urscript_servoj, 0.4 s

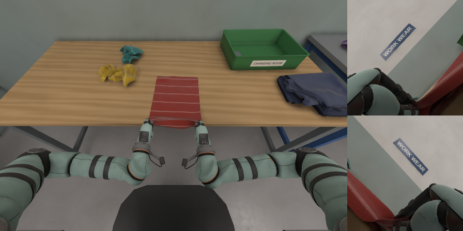R joints 42 42 -88 123 -16 -117 138, 422 -101 40, 79 1 -61, 61 1 79, 0, tips 12 31 105, 17 42 105, 4 39 106. L joints 42 42 -86 122 -19 -110 135, 431 97 39, 79 -4 -62, -62 3 -79, 0, tips 14 -31 106, 18 -41 105, 3 -38 105. Torso joints 223. Base. Head 0 48. Camera 147 0 534, 55 0 -84, 0 -100 0
servoj([0.7382, 0.7258, -1.5305, 2.1465, -0.2753, -2.0350, 2.4057]) # right
rq_move(255) # right
set_thumb([0.012, 0.031, 0.105]) # right
set_index([0.017, 0.042, 0.105]) # right
set_middle([0.004, 0.039, 0.106]) # right
servoj([0.7292, 0.7379, -1.4954, 2.1321, -0.3257, -1.9213, 2.3482]) # left
rq_move(255) # left
set_thumb([0.014, -0.031, 0.106]) # left
set_index([0.018, -0.041, 0.105]) # left
set_middle([0.003, -0.038, 0.105]) # left
set_torso([0.223])
set_base([0.000, 0.000, 0.0000])
set_head([-0.0007, 0.8390])

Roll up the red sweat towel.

servoj([0.7352, 0.7354, -1.4171, 2.2389, -0.0488, -2.0257, 2.2948]) # right
set_thumb([0.015, 0.057, 0.094]) # right
set_index([0.016, 0.025, 0.098]) # right
set_middle([0.005, 0.030, 0.101]) # right
servoj([0.7581, 0.7616, -1.4164, 2.2288, -0.0784, -1.9145, 2.2517]) # left
set_thumb([0.016, -0.057, 0.094]) # left
set_index([0.016, -0.027, 0.098]) # left
set_middle([0.004, -0.031, 0.101]) # left
set_head([-0.0019, 0.8389])
